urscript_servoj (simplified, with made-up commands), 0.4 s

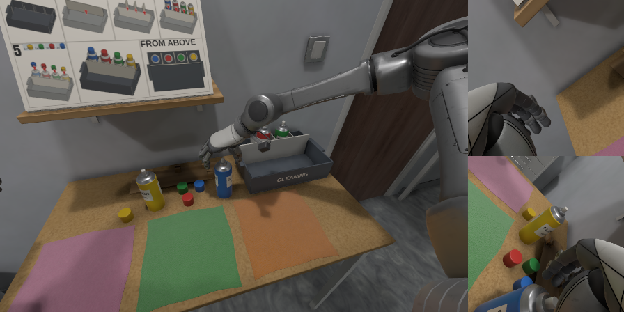R joints 104 64 -112 103 -57 24 135, 602 -108 146, 25 -5 -97, 20 98 0, 80, tips 11 3 134, 25 99 135, 7 99 136, -12 101 132. L joints 106 105 -92 123 -101 71 -131, 489 398 248, -3 14 -99, -99 -15 1, 69, tips 12 -8 134, 25 -93 135, 6 -93 135, -11 -94 131. Torso joints 605. Base. Head -15 38. Camera 139 -21 546, 76 -20 -62, -26 -97 0
right: servoj([1.8079, 1.1180, -1.9586, 1.8058, -1.0011, 0.4174, 2.3511])
right: rq_move(57)
right: set_thumb([0.011, 0.003, 0.134])
right: set_index([0.025, 0.099, 0.135])
right: set_middle([0.007, 0.099, 0.136])
right: set_ring([-0.012, 0.101, 0.132])
left: servoj([1.8547, 1.8326, -1.6108, 2.1553, -1.7560, 1.2444, -2.2854])
left: rq_move(86)
left: set_thumb([0.012, -0.008, 0.134])
left: set_index([0.025, -0.093, 0.135])
left: set_middle([0.006, -0.093, 0.135])
left: set_ring([-0.011, -0.094, 0.131])
set_torso([0.605])
set_base([0.000, 0.000, 0.0000])
set_head([-0.2622, 0.6633])

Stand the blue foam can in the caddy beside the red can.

right: servoj([1.7840, 1.1069, -1.9698, 1.8054, -1.0183, 0.3834, 2.3498])
right: set_thumb([0.011, 0.002, 0.134])
right: set_index([0.025, 0.100, 0.135])
left: rq_move(85)
set_base([0.000, 0.000, -0.0002])
